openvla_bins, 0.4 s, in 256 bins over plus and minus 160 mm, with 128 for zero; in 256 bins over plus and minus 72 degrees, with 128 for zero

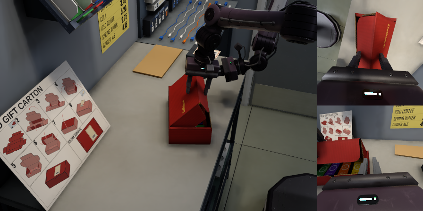R 189 -127 1446, -97 20 17, 2 -60 80, 14. L 138 -55 1293, -12 79 60, -99 -10 -6, 54. Base. Camera 891, -1 -80 -60

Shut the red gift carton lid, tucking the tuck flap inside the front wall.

116 108 142 127 143 107 29 130 140 138 128 123 135 123 128 128 128
